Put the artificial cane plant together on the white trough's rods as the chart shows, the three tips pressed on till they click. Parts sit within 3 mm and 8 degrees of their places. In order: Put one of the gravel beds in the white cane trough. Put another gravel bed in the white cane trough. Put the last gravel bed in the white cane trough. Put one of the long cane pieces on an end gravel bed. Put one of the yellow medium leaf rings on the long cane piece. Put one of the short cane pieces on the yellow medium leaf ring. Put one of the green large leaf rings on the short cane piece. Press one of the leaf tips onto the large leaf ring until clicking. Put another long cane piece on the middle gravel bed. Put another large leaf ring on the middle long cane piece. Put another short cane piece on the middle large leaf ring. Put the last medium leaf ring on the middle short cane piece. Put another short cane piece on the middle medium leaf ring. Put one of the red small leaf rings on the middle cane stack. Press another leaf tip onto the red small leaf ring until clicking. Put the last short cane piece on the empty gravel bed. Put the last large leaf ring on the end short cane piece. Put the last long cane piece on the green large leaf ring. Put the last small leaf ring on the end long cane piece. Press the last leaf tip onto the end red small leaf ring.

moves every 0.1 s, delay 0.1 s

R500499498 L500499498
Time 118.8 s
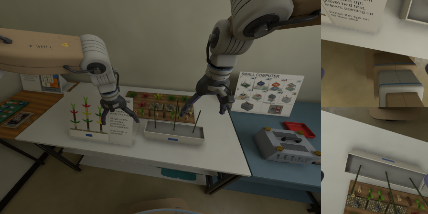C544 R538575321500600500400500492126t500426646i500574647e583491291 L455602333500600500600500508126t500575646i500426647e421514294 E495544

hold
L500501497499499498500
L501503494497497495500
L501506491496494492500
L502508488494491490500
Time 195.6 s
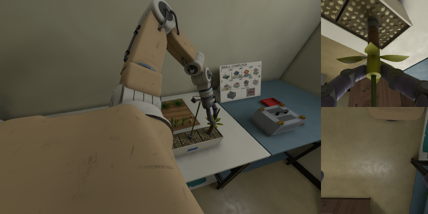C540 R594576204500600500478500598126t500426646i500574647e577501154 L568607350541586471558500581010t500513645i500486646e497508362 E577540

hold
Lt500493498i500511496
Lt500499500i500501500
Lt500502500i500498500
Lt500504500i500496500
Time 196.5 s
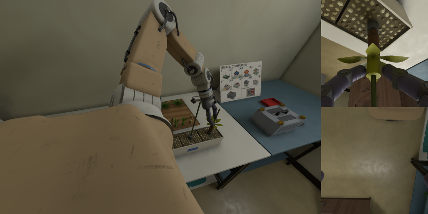C540 R594576204500600500478500598126t500426646i500574647e577501154 L568607350541586471558500581020t500518645i500482647e497508362 E577540

L496495501t500505501i500496500
L490489505
L481482511500498500500
L472476517500494500500
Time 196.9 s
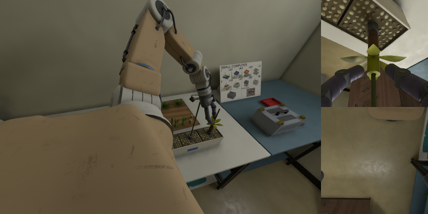C540 R594576204500600500478500598126t500426646i500574647e577501153 L564604353541586471557500582027t500522646i500478647e492505362 E577540

L469481523500487500500t500501500
L472494526500479500500
L478510530500474501500e482504501
L485522533500472501500
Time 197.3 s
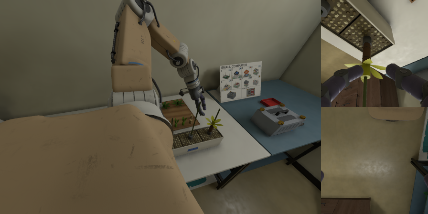C540 R594576204500600500478500598126t500426646i500574647e578501154 L554603367548586485529500596029t500523646i500478647e479504361 E577540

L490528534501472501500
L491530535501472500500
L491530535501472500500
L491530534501472500500
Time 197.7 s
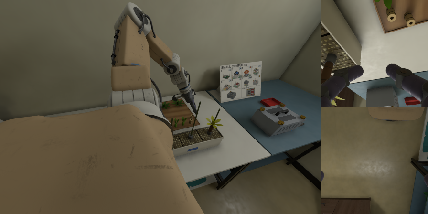C540 R594576204500600500478500598126t500426646i500574647e577501153 L550616382550587505489501599029t500523646i500478647e477513365 E577540

L494530530501473500500
L498530525501474500500
L502527517501478500500
L504522509501483500500
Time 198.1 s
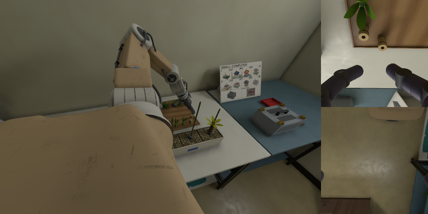C540 R594576204500600500478500598126t500426646i500574647e577501153 L550627391546587520460500592029t500523646i500478647e477527369 E577540

L503514504501489500500
hold
hold
L499498498500500500500
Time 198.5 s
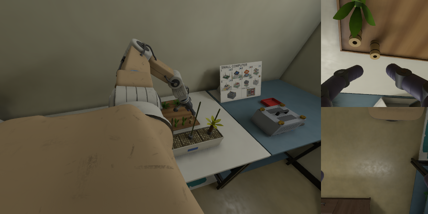C540 R594576204500600500478500598126t500426646i500574647e577501153 L551631393543587524451500587029t500523646i500478647e477534370 E577540

hold
hold
L503505501
L506512503
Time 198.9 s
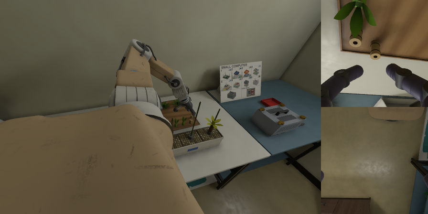C540 R594576204500600500478500598126t500426646i500574647e577501153 L552632393544587524451500587029t500523646i500478647e477537370 E577540

L506520506
L507523507t500499500i500501500
L507522504t500495499i500507498
L506517501t500499500i500501500
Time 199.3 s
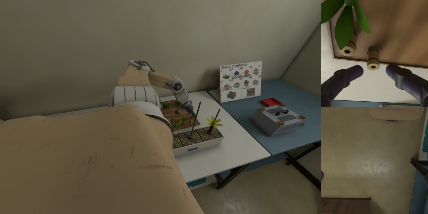C540 R594576204500600500478500598126t500426646i500574647e577501153 L555642395543587524451501587026t500522646i500479646e475556368 E577540

L503510500t500495499i500507498
L500505499t500501501i500498501
L499501499
Lt500502500
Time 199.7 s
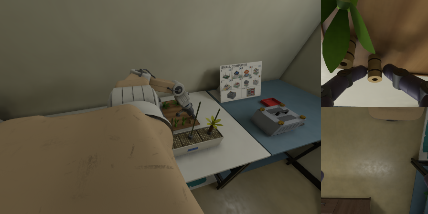C540 R594576204500600500478500598126t500426646i500574647e577501153 L556645396543587524451500587023t500521646i500480646e476561367 E577540

Lt500501500
Lt500494500i500505500
Lt500495500
Lt500495500i500505500
Lt500494500i500505500
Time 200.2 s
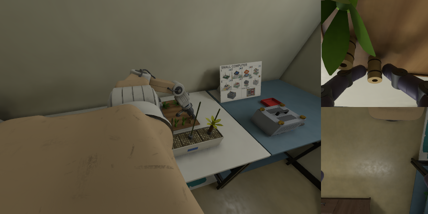C540 R594576204500600500478500598126t500426646i500574647e577501153 L556645396543587524451500587016t500516646i500484647e476561367 E577540

Lt500497500i500502500
Lt500495498i500509497
Lt500490495i500517492
Lt500485493i500523489
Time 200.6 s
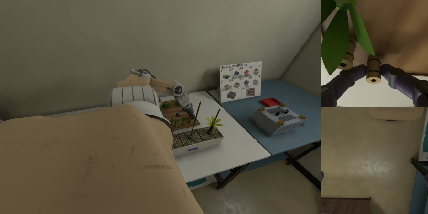C540 R594576204500600500478500598126t500426646i500574647e577501153 L556645396543587524451500587013t500514646i500485647e476561367 E577540

hold
L499496499t500485493i500522490
L499493499
L499488499
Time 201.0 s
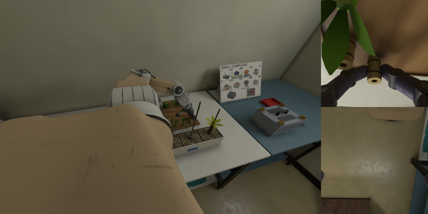C540 R594576204500600500478500598126t500426646i500574647e577501153 L556645396543587524451500587011t500514646i500486646e476560368 E577540

L499484498
L499480498
L498479498
L499480499
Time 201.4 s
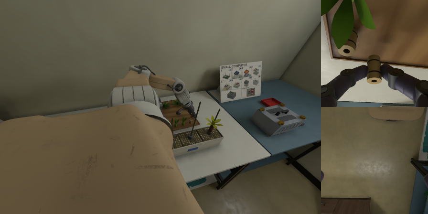C540 R594576204500600500478500598126t500426646i500574647e577501153 L556639396543587524451500587011t500514646i500486646e475554369 E577540

L499484499
L499491499
L498496499
hold
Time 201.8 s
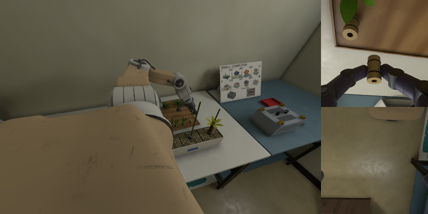C540 R594576204500600500478500598126t500426646i500574647e577501153 L556634396543587524451500587011t500514646i500486646e475551370 E577540

hold
L498488499500502500500
L498477498500506500500
L499465493501510500500
L500458486500513500500
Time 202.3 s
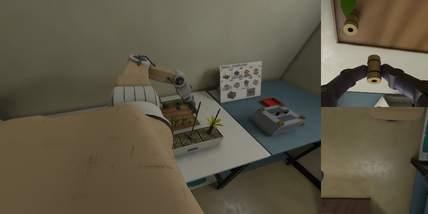C541 R594576204500600500478500598126t500426646i500574647e577501153 L556627395545587522458499591011t500514646i500486646e476539370 E577540

L499454476500516500500e504436492
L498455468499516499500e499449489
L498457463499516500500
L499458461499517500500
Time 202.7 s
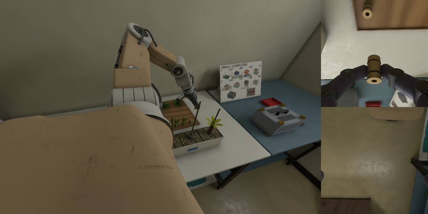C540 R594576204500600500478500598126t500426646i500574647e577501153 L556611385548587513475500597011t500514646i500486646e476516366 E577540

L500460460500517500500
L500460460500516500500
L500459460499517500500
L501458460499517500500
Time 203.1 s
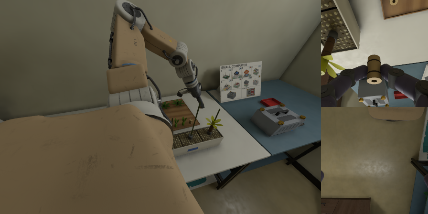C540 R594577204500600500478500598126t500426646i500574647e577501154 L556593367550587500501499600011t500514646i500486646e472504360 E577540

L502459461499517500500
L505460463499516500500
L516470472499513500500e513485491
L527481482500510500500
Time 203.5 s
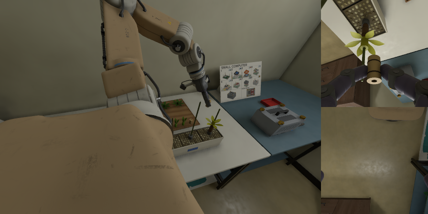C540 R594576204500600500478500598126t500426646i500574647e578501154 L559578353548587489522500598011t500514646i500486646e472496355 E577540

L527494489500506500500
L521501493
L510502496
hold
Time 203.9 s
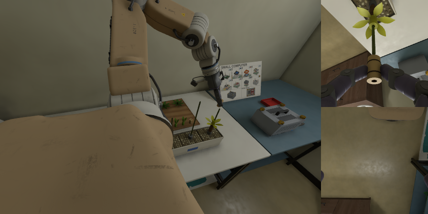C540 R594576204500600500478500598126t500426646i500574647e577501154 L567578350547587487527500596011t500514646i500486646e481495355 E577540

hold
hold
L500499499
L501501499
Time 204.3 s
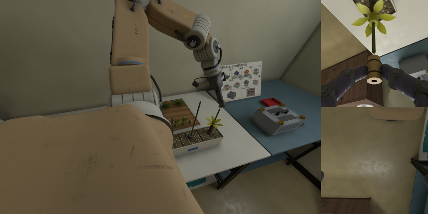C540 R594576204500600500478500598126t500426646i500574647e577501154 L568578350548587487527500596011t500514646i500486646e481495355 E577540

L500503498
L499504498
L498506499
L498507499
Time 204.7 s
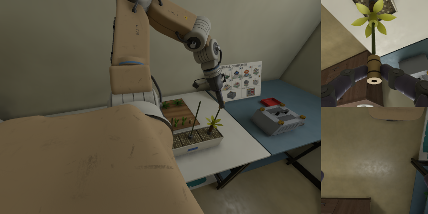C540 R594576204500600500478500598126t500426646i500574647e577501154 L568580350548587487527500596011t500514646i500486646e482496356 E577540

L499510499
L499512498
L499517498
L499521499
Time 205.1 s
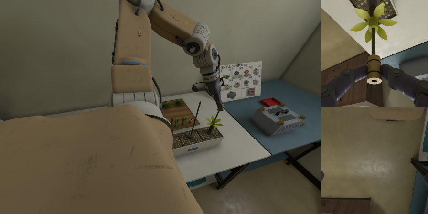C540 R594576204500600500478500598126t500426646i500574647e577501154 L568586350548587487527500596011t500514646i500486646e484498358 E577540

L499524499
L499524499
L499520499
L499516499
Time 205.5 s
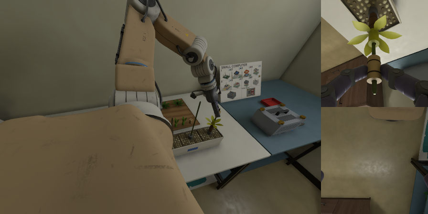C540 R594576204500600500478500598126t500426646i500574647e577501154 L568595350548587487527500596011t500514646i500486646e487504362 E577540

L499510499
L499506499
hold
hold
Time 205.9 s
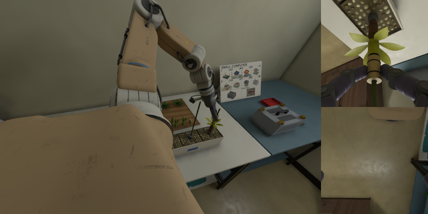C540 R594576204500600500478500598126t500426646i500574647e577501154 L568600350548587487527500596011t500514646i500486646e488506363 E577540

hold
Lt500492497i500511496
Lt500499500i500501500
Lt500502500i500498500
L499499498t500504500i500496500
hold
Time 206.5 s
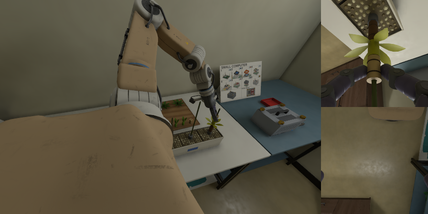C540 R594576204500600500478500598126t500426646i500574647e577501154 L568600350548587487527500596015t500516646i500484647e488506363 E577540

hold
Lt500502500
Li500499500
L496493500t500505500i500496500
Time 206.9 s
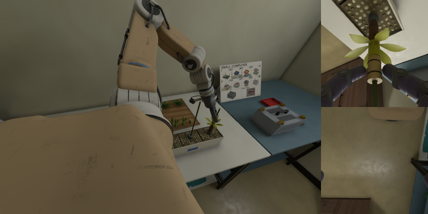C540 R594576204500600500478500598126t500426646i500574647e577501154 L568600350548587487527500596021t500519646i500481646e488506363 E577540

L492484501t500504500
L487473505500499500500e482485492
L482465510500497500500e475481488
L480469521500493500500e473486489
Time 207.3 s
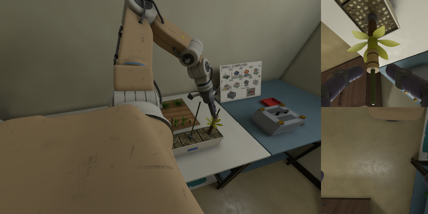C540 R594576204500600500478500598126t500426646i500574647e577501154 L562589354549587488524500597028t500523646i500478647e480501360 E577540

L479484535500488500500e477495493
L479502545500484500500
L479515547500483500500
L479522546500483501500
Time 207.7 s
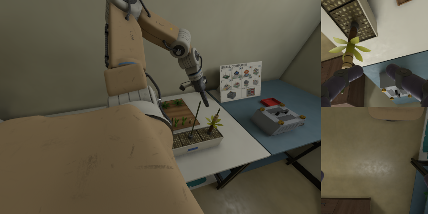C540 R594576204500600500478500598126t500426646i500574647e577501154 L555591372550586498502501600029t500523646i500478647e472502359 E577540

L478524544500483501500
L478525545501483500500
L479524545501483500500
L479524546501483500500
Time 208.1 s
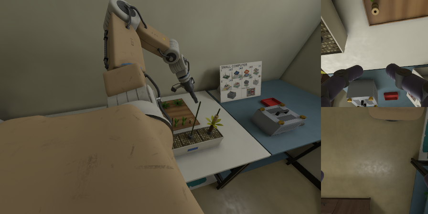C540 R594576204500600500478500598126t500426646i500574647e577501153 L547601389549587508482501598029t500523646i500478647e469509362 E577540

L479524546501483500500
L479524546501483500500
L479524546501482501500
L479523544501483500500
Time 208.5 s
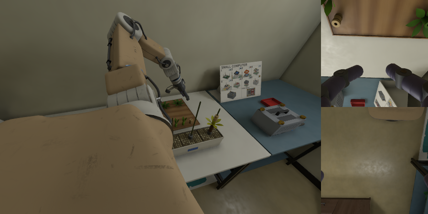C540 R594576204500600500478500598126t500426646i500574647e577501153 L539612409545587520459501591029t500523646i500478647e470518366 E577540

L480523544501483500500
L483525543501483500500
L487528539501483500500
L493528530501485500500
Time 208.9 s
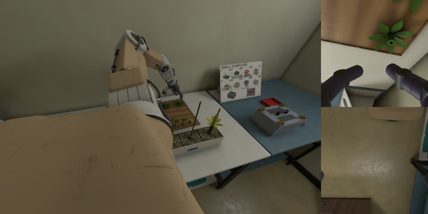C540 R594576204500600500478500598126t500426646i500574647e577501153 L532623428540587530439501579029t500523646i500478647e473531369 E577540

L498525518501488500500
L501517508501493500500
L501506501501497500500
hold
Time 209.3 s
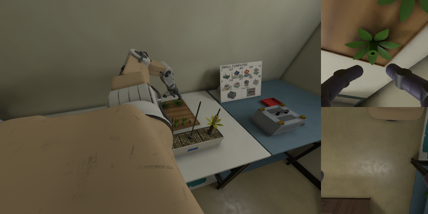C541 R594576204500600500478500598126t500426646i500574647e577501153 L532631433536587534430500572029t500523646i500478647e475543370 E577540

hold
L499498498
L500499499
L502505501
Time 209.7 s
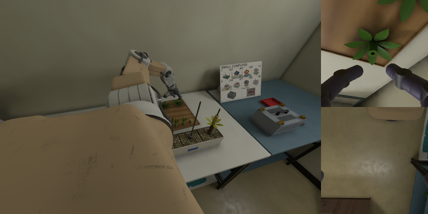C540 R594576204500600500478500598126t500426646i500574647e577501153 L532631434536587535430500572029t500523646i500478647e475544370 E577540

L504512502
L506519504
L507523505t500499500i500501500
L506522503t500495499i500506499
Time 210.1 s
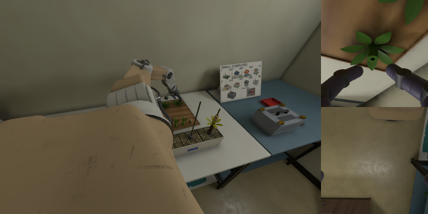C540 R594576204500600500478500598126t500426646i500574647e577501153 L535639436536587534430501572028t500523646i500478647e480555369 E577540

L504517501t500499500i500501500
L502510500t500495499i500508498
L501505499t500501500i500499500
hold
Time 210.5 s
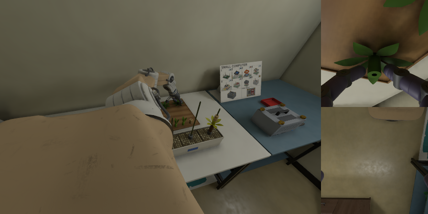C540 R594576204500600500478500598126t500426646i500574647e577501153 L536645436536587534430500572019t500519645i500483645e486561368 E577540

hold
Li500498501
Lt500496501i500503501
hold
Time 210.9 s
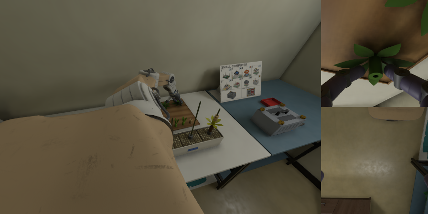C540 R594576204500600500478500598126t500426646i500574647e577501153 L536645437536587535430500572023t500520646i500480647e486561368 E577540

Lt500496500i500505500
Lt500494500i500506500
Lt500494500i500505500
Lt500499499i500502499
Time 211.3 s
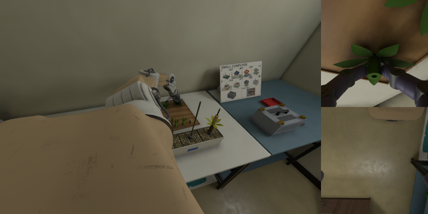C540 R594576204500600500478500598126t500426646i500574647e577501153 L536645437536587535430500572013t500514647i500484648e486561368 E577540

Lt500495497i500511495
Lt500489494i500519491
Lt500485493i500522489
L498495498i500521490
